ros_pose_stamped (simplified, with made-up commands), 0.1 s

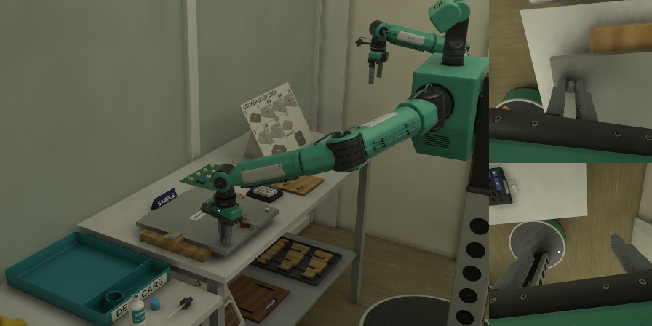R 434 -428 1188, 0 0 -100, 0 -100 0, 110. L 553 705 924, 1 0 -100, 94 -33 1, 14. Base. Camera -286 2186 1887, 43 -82 -38, -89 -46 0
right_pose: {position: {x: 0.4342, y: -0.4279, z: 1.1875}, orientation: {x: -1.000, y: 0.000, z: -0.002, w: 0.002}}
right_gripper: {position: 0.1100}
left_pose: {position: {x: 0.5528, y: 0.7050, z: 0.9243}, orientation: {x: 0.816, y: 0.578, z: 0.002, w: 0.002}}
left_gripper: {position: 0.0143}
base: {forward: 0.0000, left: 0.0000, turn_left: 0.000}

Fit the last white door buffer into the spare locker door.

right_pose: {position: {x: 0.4342, y: -0.4280, z: 1.1875}, orientation: {x: -1.000, y: 0.000, z: -0.002, w: 0.003}}
left_pose: {position: {x: 0.5531, y: 0.7050, z: 0.9189}, orientation: {x: 0.816, y: 0.578, z: 0.002, w: 0.002}}
left_gripper: {position: 0.0086}
